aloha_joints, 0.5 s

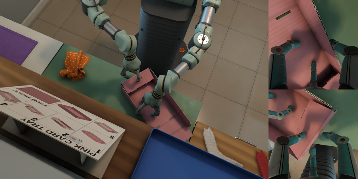R joints 93 27 -97 91 -114 80 -8, 577 -68 61, 19 23 -95, -61 -73 -30, 54, tips 0 -33 146, 31 18 146, -31 18 147. L joints 84 4 -85 33 -114 76 -33, 735 37 27, 31 -26 -92, 70 -59 40, 88, tips 0 56 147, 42 -24 146, -45 -23 146. Torso joints 252. Base. Camera 1122 56 1191, -38 -8 -92, -28 96 3
[1.465, 0.062, -1.477, 0.583, -1.997, 1.327, -0.572, 0.62, 0.000, 0.056, 0.147, 0.042, -0.024, 0.146, -0.045, -0.023, 0.146, 1.627, 0.475, -1.692, 1.589, -1.993, 1.389, -0.138, 0.38, 0.000, -0.033, 0.146, 0.031, 0.018, 0.146, -0.031, 0.018, 0.147, 0.252, 0.000, 0.000, 0.000]

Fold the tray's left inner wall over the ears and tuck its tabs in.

[1.448, 0.056, -1.475, 0.571, -2.000, 1.302, -0.570, 0.61, 0.000, 0.054, 0.147, 0.043, -0.025, 0.146, -0.044, -0.025, 0.147, 1.629, 0.489, -1.693, 1.608, -1.998, 1.390, -0.123, 0.37, 0.000, -0.030, 0.145, 0.031, 0.017, 0.146, -0.031, 0.018, 0.147, 0.252, 0.000, 0.000, 0.000]
